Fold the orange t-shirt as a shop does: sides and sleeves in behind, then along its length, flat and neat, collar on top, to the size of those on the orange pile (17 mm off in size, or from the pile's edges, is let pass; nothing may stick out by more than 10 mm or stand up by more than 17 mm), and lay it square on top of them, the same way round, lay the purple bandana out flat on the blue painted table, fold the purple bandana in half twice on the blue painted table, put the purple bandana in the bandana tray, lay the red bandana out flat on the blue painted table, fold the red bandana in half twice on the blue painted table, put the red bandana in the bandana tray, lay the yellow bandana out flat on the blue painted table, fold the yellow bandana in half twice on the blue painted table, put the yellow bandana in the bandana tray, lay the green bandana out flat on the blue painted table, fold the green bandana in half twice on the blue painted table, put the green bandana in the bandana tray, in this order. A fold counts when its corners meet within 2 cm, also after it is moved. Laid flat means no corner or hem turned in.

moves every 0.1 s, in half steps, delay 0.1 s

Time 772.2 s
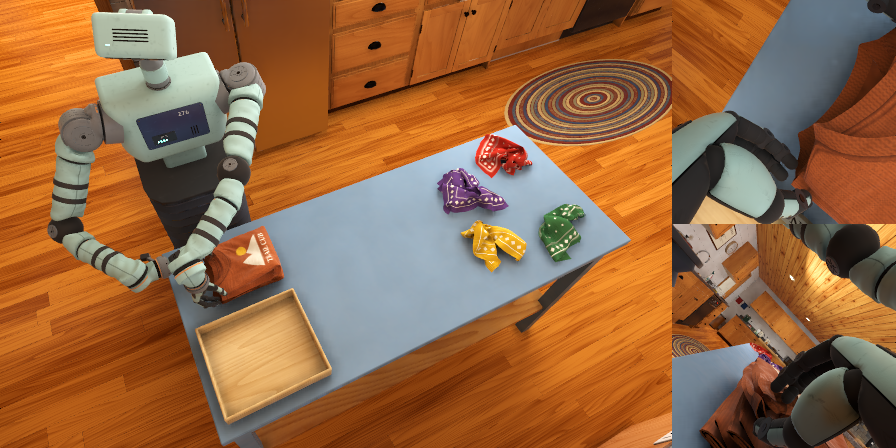C556 R398804421557574535563433539025t513519604i518557605m503557605e299786432 L416804386565574517568433530020t513477605i518444605m503445605e428740451

R483496494t500500501 L486494500
R481494494498502502500t500504500 L486494498498498502500
R481494494t500505499 L486492498496498502500
R481494494500502502500t500504499 L484492500496500502500
R483494494t500503500 L486494500496500502500
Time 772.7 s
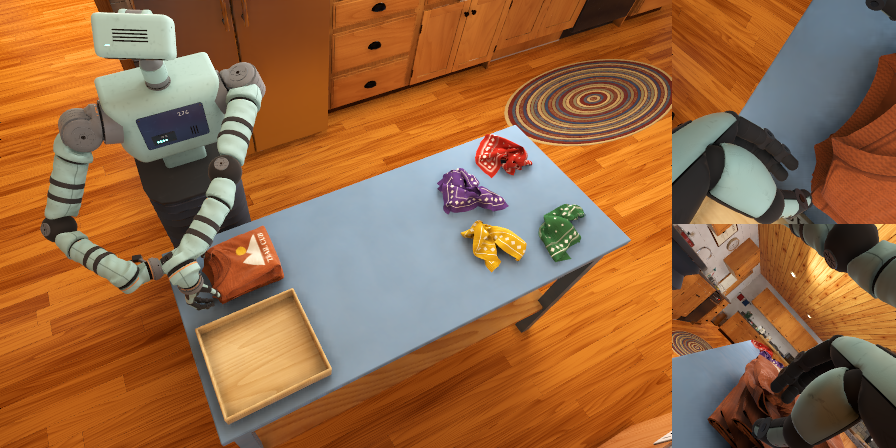C556 R393803418556576533565435539025t513520605i518557605m503557605e295784432 L411803384563576516569436532019t513477605i518445605m503445605e422739451

R485494494498502502500 L488492499497500504500
R489494495t500499500i500502500m500502500 L490492501497500504500t500501500i500499500m500499500
R492490499496504502500t500497500i500504500m500504500 L492490503495498505500t500505500i500494500m500494500
R492486503497504506500 L495486505495494507500
R492482503495504511500 L495480507495492511500m500496500
